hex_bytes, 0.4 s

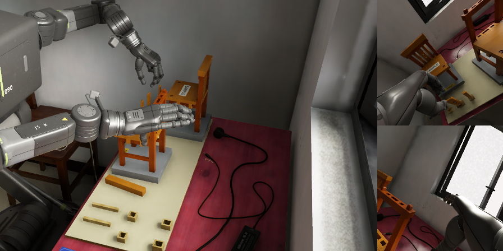R -25 595 841, 59 73 35, 76 -65 5, 96, tips 15 -29 113, 21 122 113, 4 123 114, -13 123 111, -28 118 91. L -109 666 1229, 0 100 -1, -97 1 25, 19, tips 15 -30 124, 24 -64 125, 6 -63 125, -10 -40 66, -22 -39 60. Base. Camera 841, 3 57 82, 100 -5 0

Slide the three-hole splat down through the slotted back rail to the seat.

7FF8018038008008000008008008008008008008008008008008008008008008007DE8198B9800800800CDD800800800800800800800800800800800800800800800800800800
